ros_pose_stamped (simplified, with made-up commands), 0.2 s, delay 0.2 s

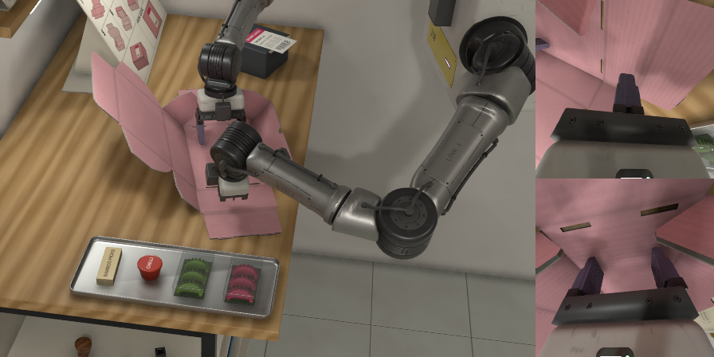R 556 13 17, -1 13 -99, -100 -10 0, 76. L 555 251 51, 4 -44 -90, -9 89 -44, 0. Base. Camera 664 1615 1123, -11 -79 -60, -99 10 5
right_pose: {position: {x: 0.5559, y: 0.0127, z: 0.0171}, orientation: {x: -0.739, y: 0.671, z: 0.049, w: 0.044}}
right_gripper: {position: 0.0757}
left_pose: {position: {x: 0.5550, y: 0.2505, z: 0.0505}, orientation: {x: -0.047, y: 0.973, z: -0.227, w: 0.008}}
left_gripper: {position: 0.0000}
base: {forward: 0.0000, left: 0.0000, turn_left: 0.000}

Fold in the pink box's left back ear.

right_pose: {position: {x: 0.5552, y: 0.0119, z: 0.0081}, orientation: {x: -0.740, y: 0.670, z: 0.053, w: 0.045}}
right_gripper: {position: 0.0763}
left_pose: {position: {x: 0.5940, y: 0.2850, z: 0.0500}, orientation: {x: -0.046, y: 0.932, z: -0.360, w: 0.018}}
left_gripper: {position: 0.0004}
base: {forward: 0.0001, left: -0.0001, turn_left: 0.000}
